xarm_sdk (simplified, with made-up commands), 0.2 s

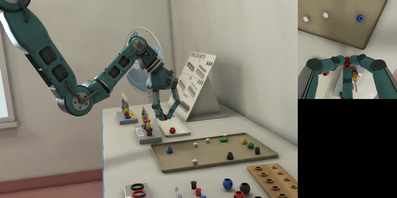R 506 101 886, 1 0 -100, -95 32 -1, 12, tips 0 -14 152, 12 7 152, -13 7 152. Base. Camera 182 -1030 1163, 23 96 -18, 96 -25 -9
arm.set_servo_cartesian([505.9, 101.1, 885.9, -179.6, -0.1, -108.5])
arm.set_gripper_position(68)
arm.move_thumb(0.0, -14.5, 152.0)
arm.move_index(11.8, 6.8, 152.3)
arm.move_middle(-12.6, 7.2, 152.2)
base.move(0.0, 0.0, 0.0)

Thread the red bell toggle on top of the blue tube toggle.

arm.set_servo_cartesian([498.8, 146.9, 911.1, -180.0, -0.3, -103.6])
arm.set_gripper_position(0)
arm.move_thumb(0.0, -6.6, 148.1)
arm.move_index(1.9, 0.9, 146.5)
arm.move_middle(-1.4, 0.8, 145.7)
base.move(-0.1, 0.0, 0.0)
